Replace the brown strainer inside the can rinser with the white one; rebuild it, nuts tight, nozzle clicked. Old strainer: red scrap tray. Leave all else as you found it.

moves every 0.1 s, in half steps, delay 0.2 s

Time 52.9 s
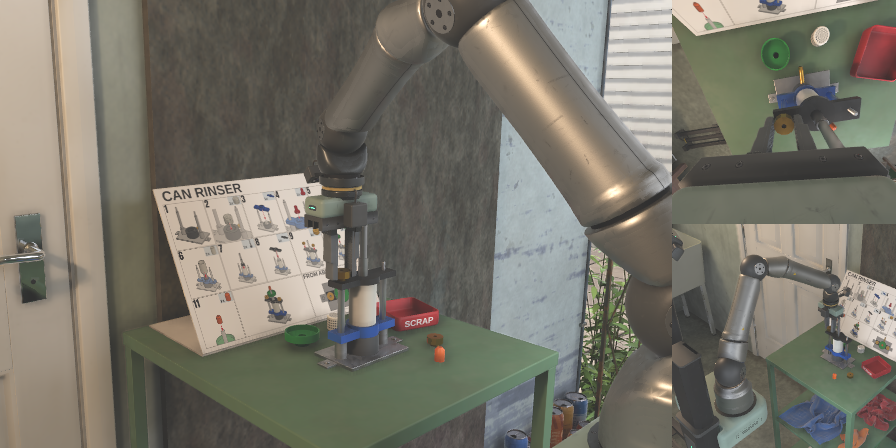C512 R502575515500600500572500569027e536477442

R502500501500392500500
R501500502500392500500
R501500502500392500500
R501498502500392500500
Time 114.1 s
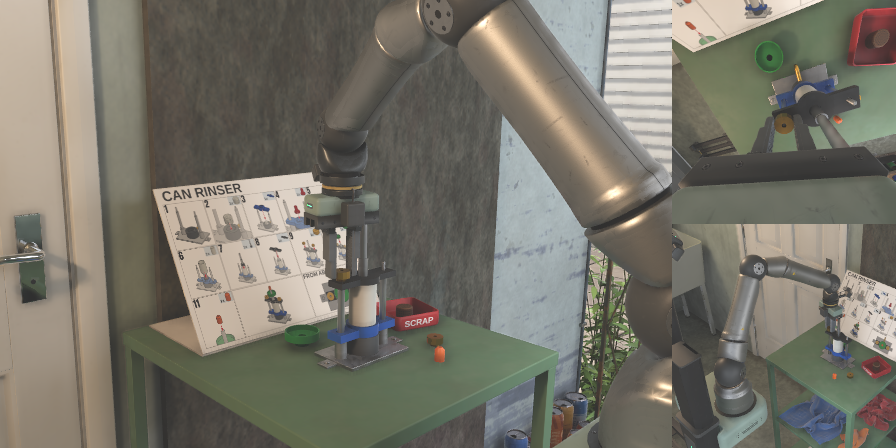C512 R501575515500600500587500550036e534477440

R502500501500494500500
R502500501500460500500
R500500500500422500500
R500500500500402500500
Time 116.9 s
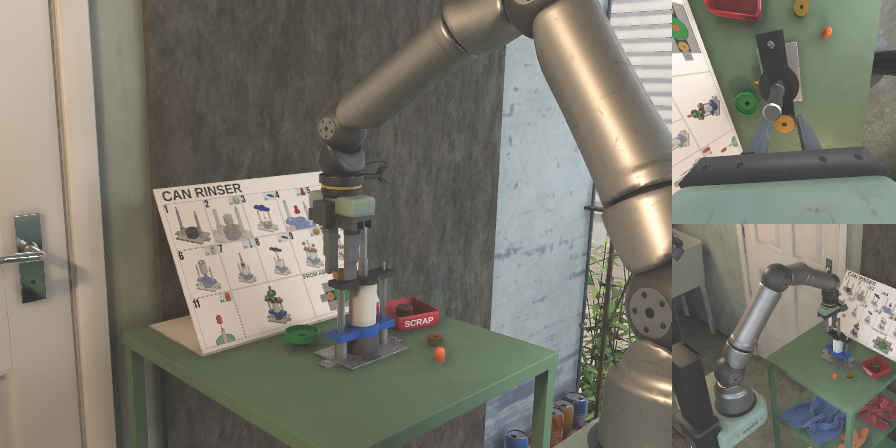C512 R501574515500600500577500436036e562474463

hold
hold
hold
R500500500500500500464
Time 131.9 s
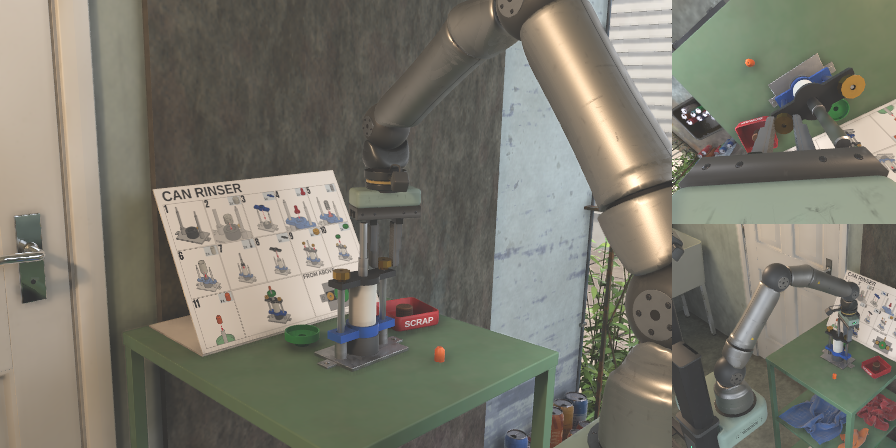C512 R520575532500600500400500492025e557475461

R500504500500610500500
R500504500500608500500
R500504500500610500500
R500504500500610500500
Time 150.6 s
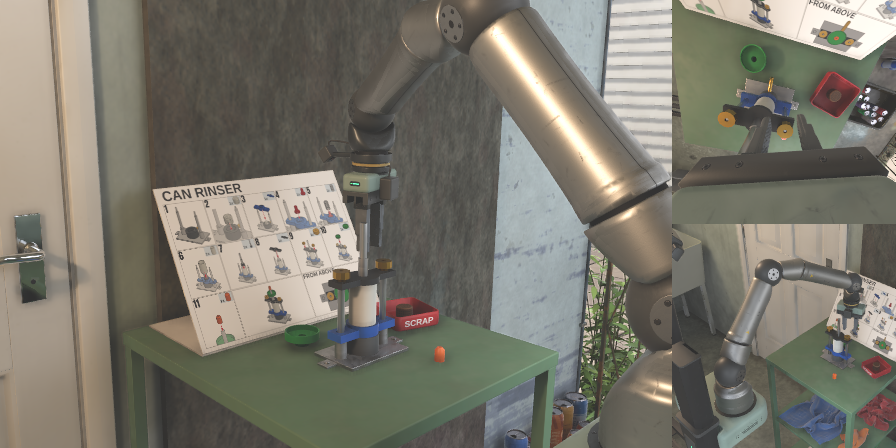C512 R509569537500600500548500588036e537484458

R417546471
R440574472
R464590481500500500500
R480592490
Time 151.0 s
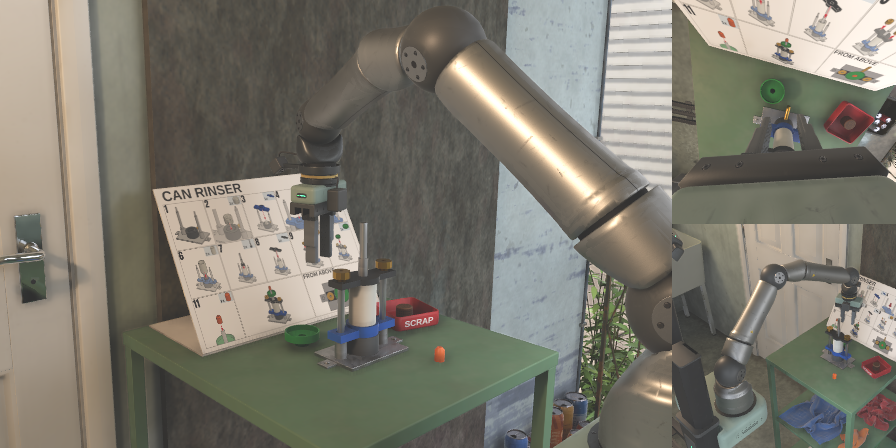C512 R490575535500600500548500588036e530490458

R493578496
R499558498
R500538500
R500522500
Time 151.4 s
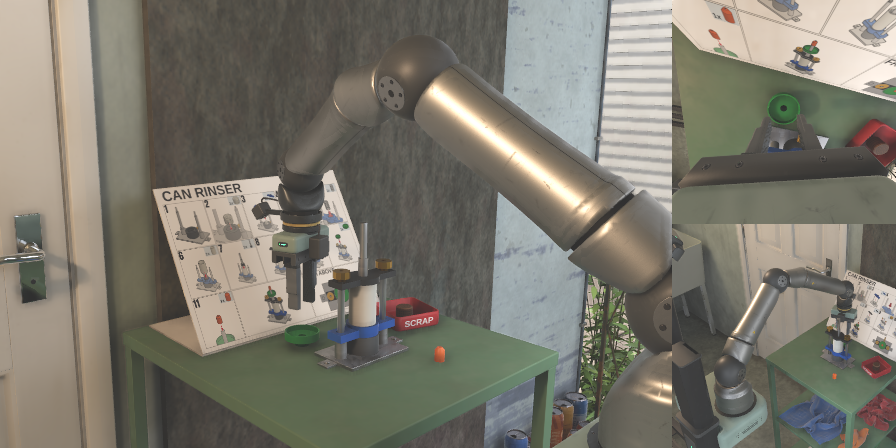C512 R485594533500600500548500588036e524498460

R500508500
hold
hold
R500500500500500500537
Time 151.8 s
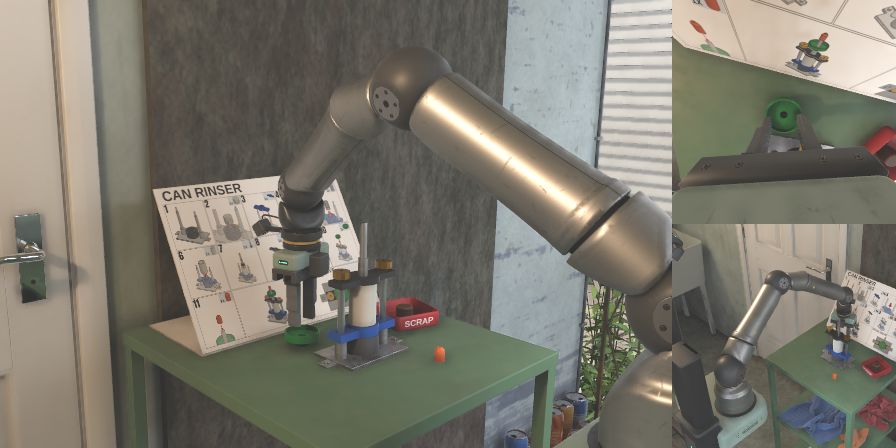C512 R485600533500600500548500588036e522500461

hold
hold
hold
hold
R500504500
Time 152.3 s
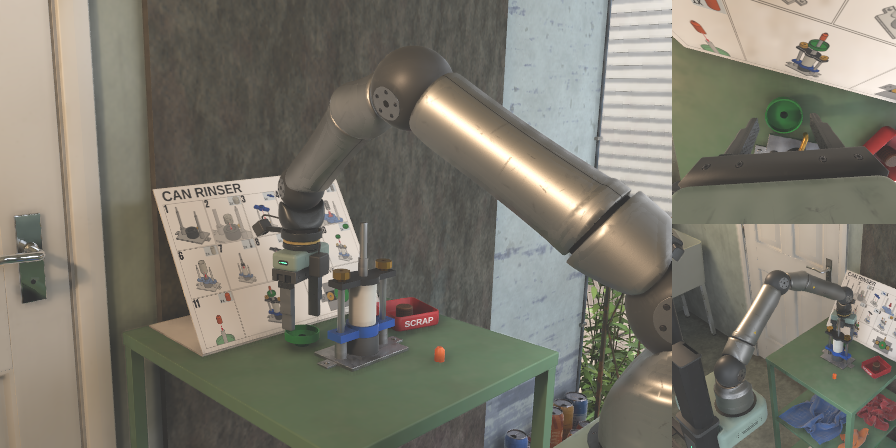C512 R485600533500600500548500588073e522500461

R500514500
R500526500
R500530500
R500530500
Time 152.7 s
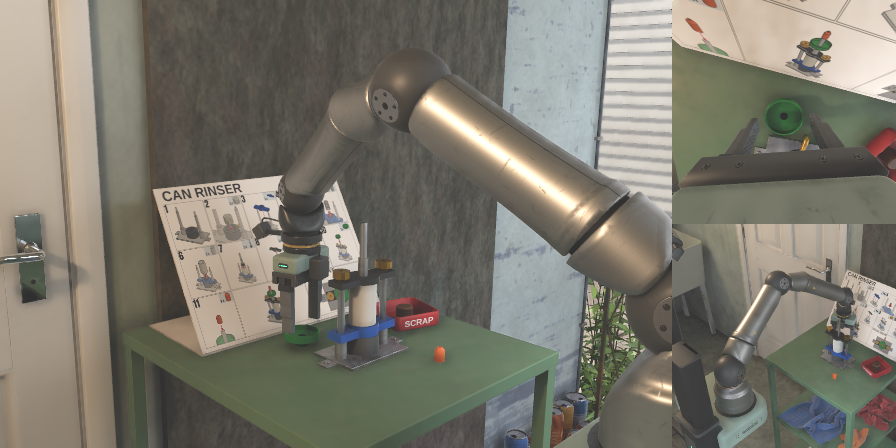C512 R485603533500600500548500588073e522502462

R500520500
R500508500
hold
hold
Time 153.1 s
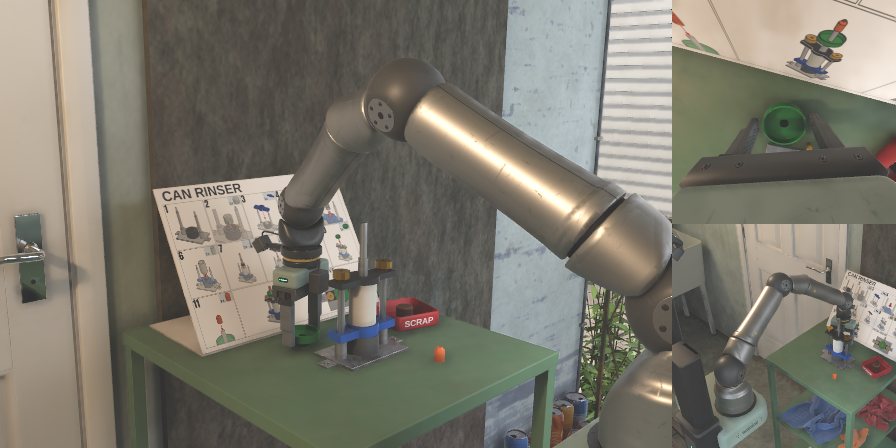C512 R485608532500600500548500588073e521504463

R500500500500500500482
hold
hold
hold
R500492500500496500500
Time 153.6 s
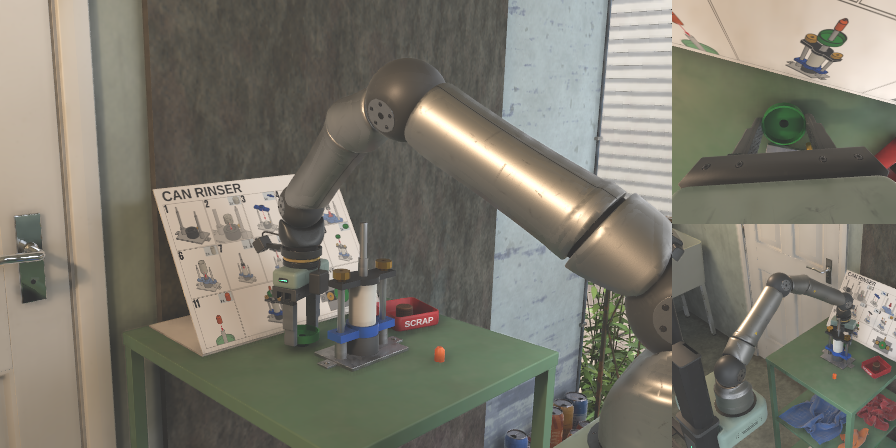C512 R485608532500600500548500588059e521504463

R500478500500492500494
R500456500500486500500
R500432500500478500500
R502414501500474500500
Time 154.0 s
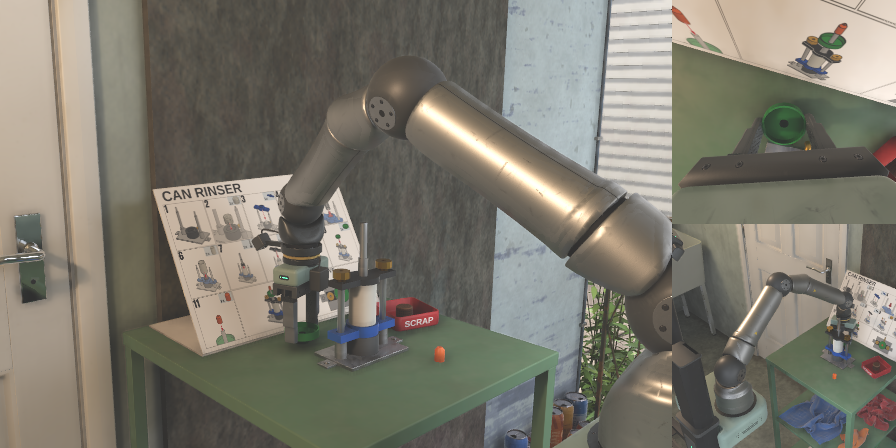C512 R485606532500600500545500589059e521503462

R504402499500474500500
R507398496500474500500
R512400495500476500500
R518406495498476499500
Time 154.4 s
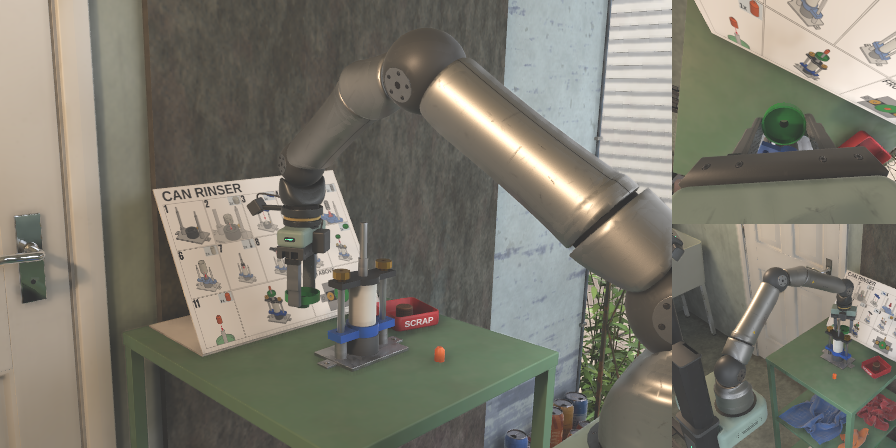C512 R485588532500600500528500596059e527494459

R528410491499476498500
R537414486501478498500
R547420483500478500500
R558430480500476500500
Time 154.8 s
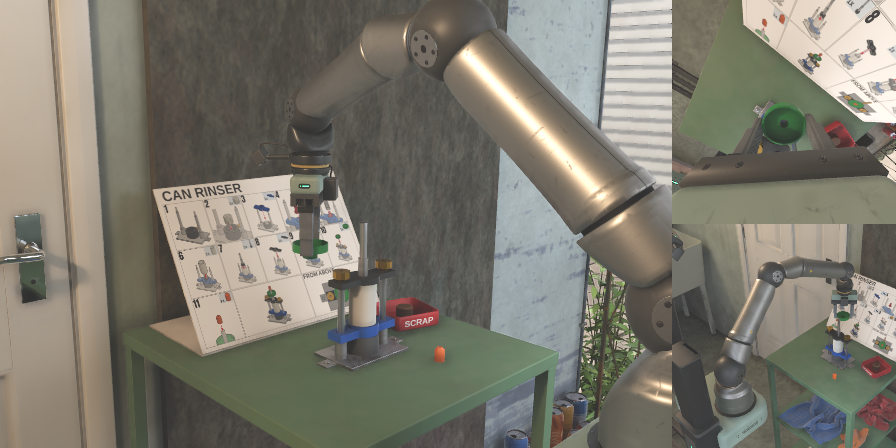C512 R490566531500600500509500600059e534485455

R568440476498476499500
R563454477498476499500
R555472483500476500500
R537494488500480500500
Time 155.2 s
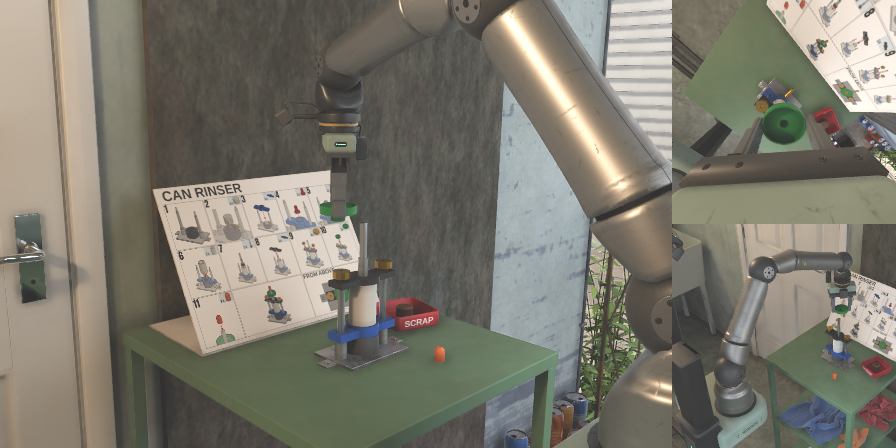C512 R502550526500600500491500600059e545474449

R516512494501486498500
R502518499501492498500
R498510499
R500502500
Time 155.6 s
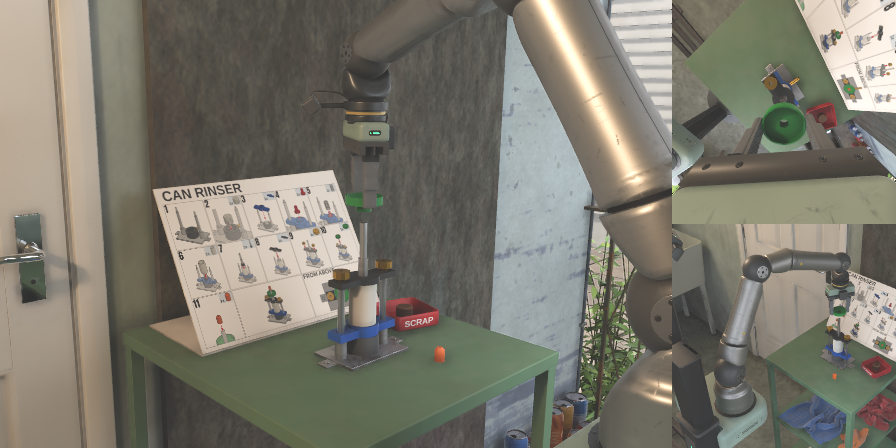C512 R511548524500600500476500597059e552469445

hold
hold
R500504500
R500510500
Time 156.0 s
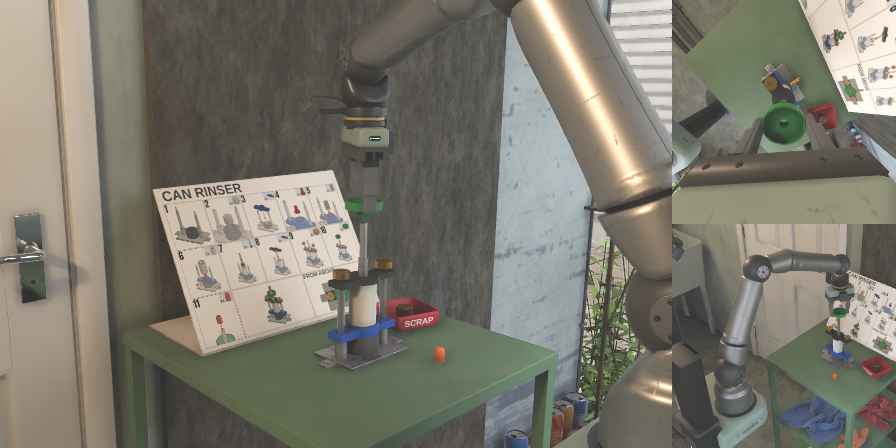C512 R510549524500600500475500597059e551470445

R500518500
R500524500
R500516500
R500506500
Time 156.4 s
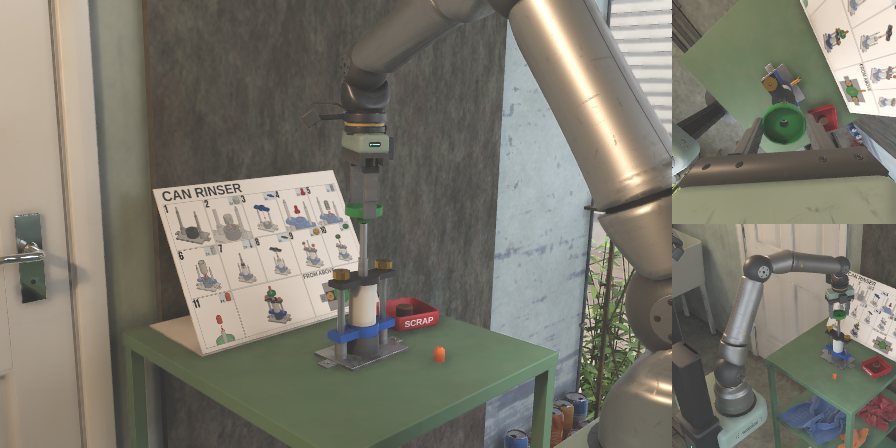C512 R510552523500600500475500597059e551470446

hold
hold
R500516500
R500534500
R500548500
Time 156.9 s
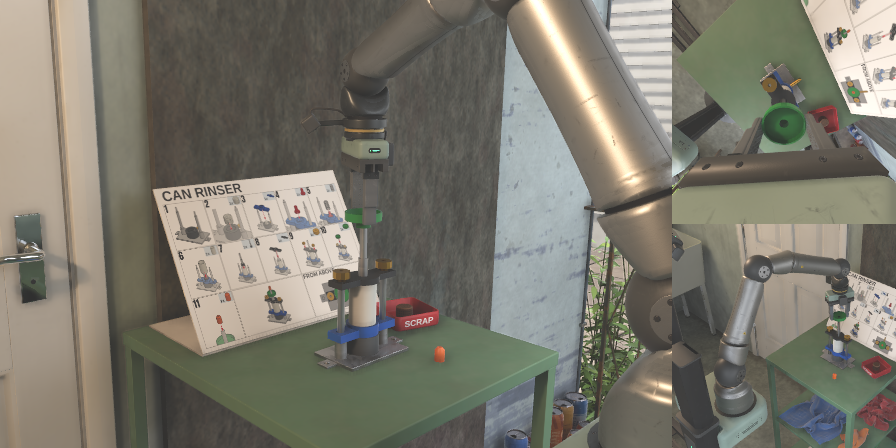C512 R510554524500600501475499597059e550470446

R500554500
R500544500
R500530500
R500518500
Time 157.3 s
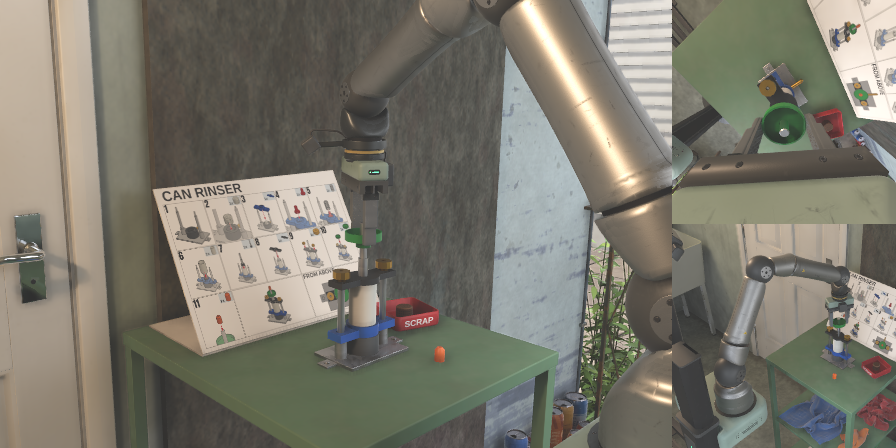C512 R510565524500600500475500597059e548472448

R498512499
hold
R500512500
R500512500
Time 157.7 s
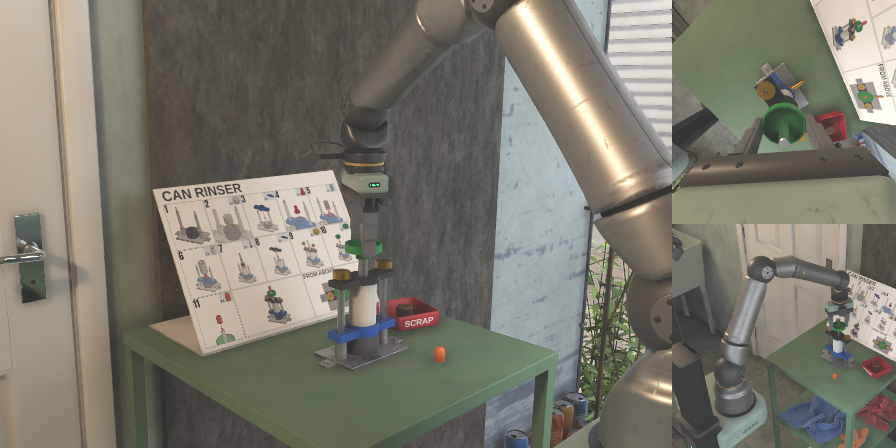C512 R510567523500600501475499597059e547473449

hold
R500512500498500499510
R500512500498500499509
hold
hold
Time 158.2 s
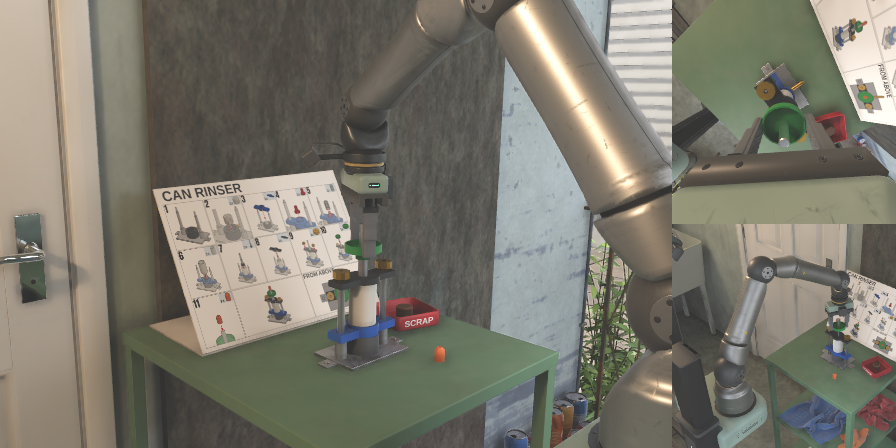C512 R510567524500600500475500597059e547473449

hold
hold
hold
R500494500
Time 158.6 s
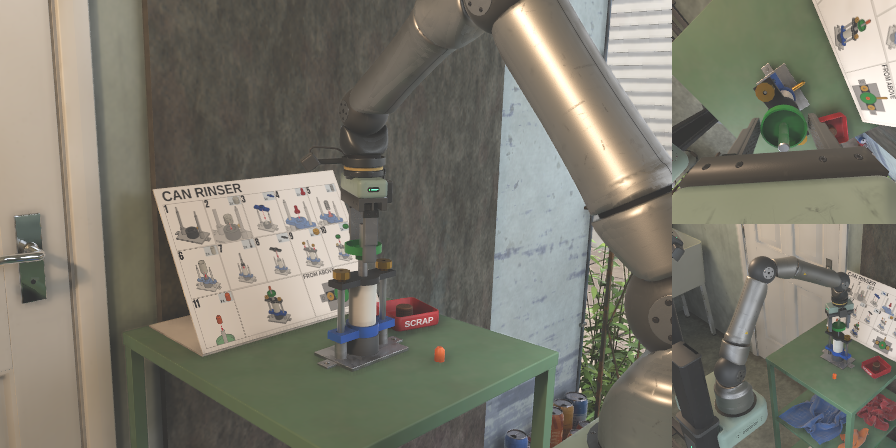C512 R510569523500600500475500597068e547473449

R500488500
R500478500
R502470499500498500500
R518466497500494500500
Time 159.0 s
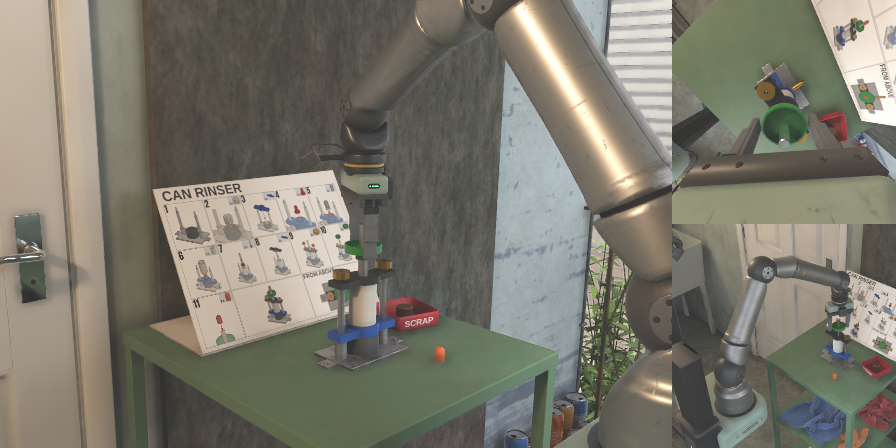C512 R510566523500600500475500597068e548473449

R536470492500490500500
R558482486500484500500
R574498482500476500500
R576524483500470500500
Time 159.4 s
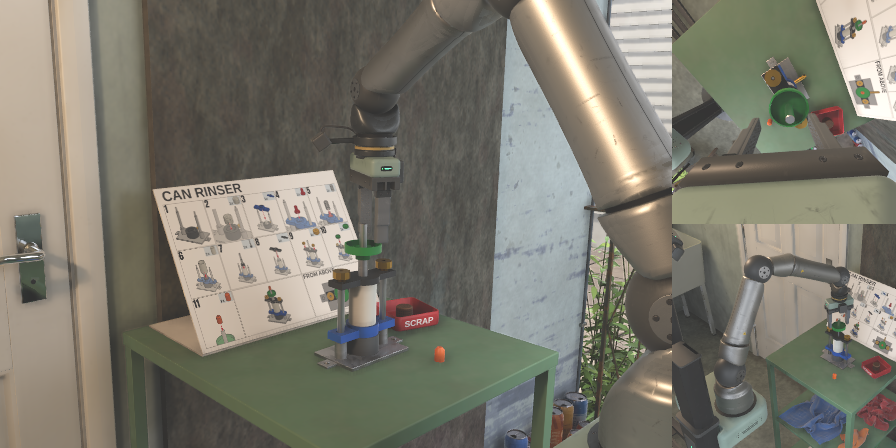C512 R518560522500600500468500595068e554468445

R572550484500468500500
R561568485500468500500
R551576488500468500500
R542584492501466498500
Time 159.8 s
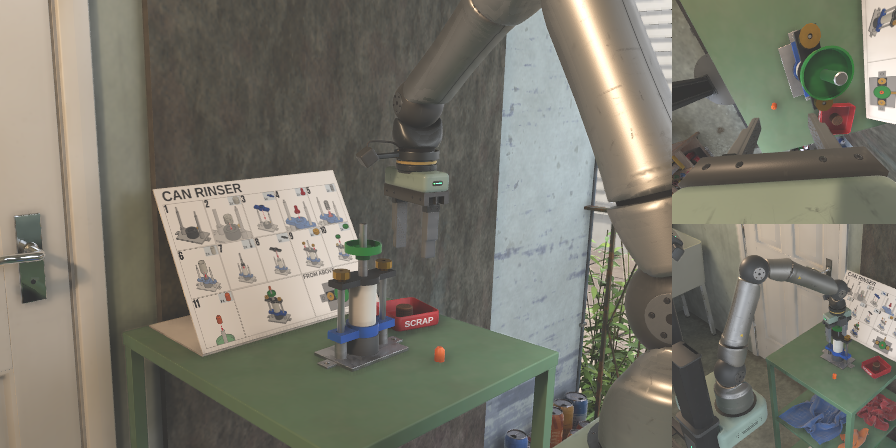C512 R532567518500600500449500586068e560466443

R531588493501466498500
R521584494500468500500
R511576497500470500500
R507564498500478500500
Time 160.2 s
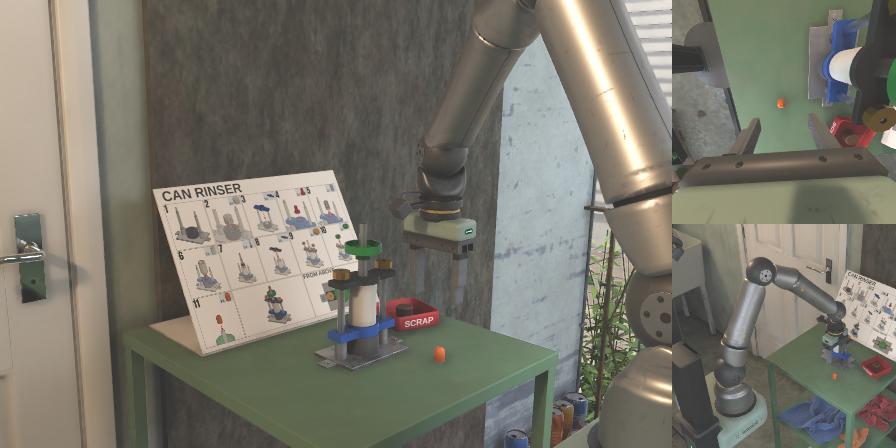C512 R541588516500600500426500568068e559469451

R504550499500486500500
R502534501
R500520500
R498508499
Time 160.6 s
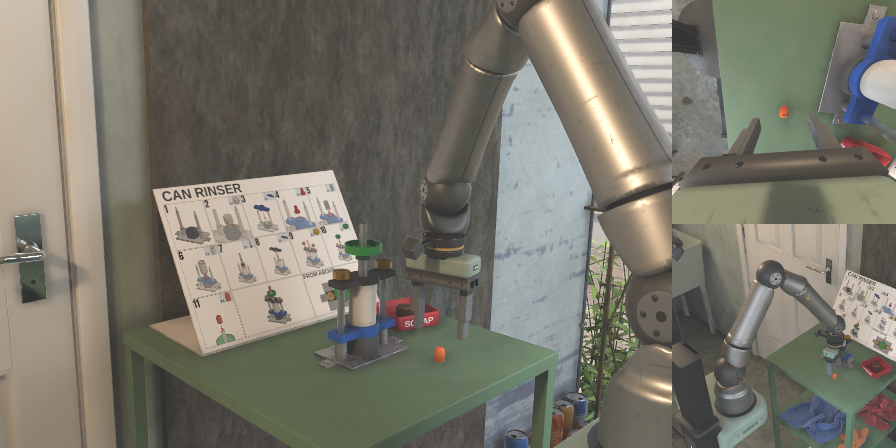C512 R542599516500600500419500558068e557472457

hold
hold
hold
R500502500500500500470
R502508501
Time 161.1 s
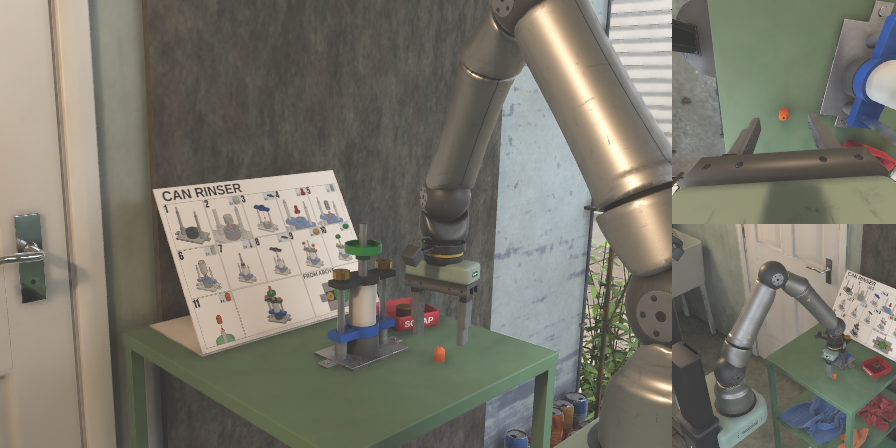C512 R542601516500600500419500558068e557474458

R501522502
R501532502
R500534500
R500530500
